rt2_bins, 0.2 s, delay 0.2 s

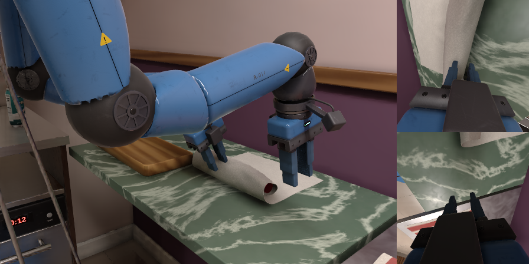R 524 -71 131, 19 5 -98, 93 29 20, 34. L 480 202 61, 42 13 -90, -86 -27 -43, 26. Base. Camera 136 -569 388, 34 90 -28, 94 -35 1

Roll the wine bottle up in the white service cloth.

0 128 128 128 128 128 128 162 150 135 133 128 128 128 184 128 128 128
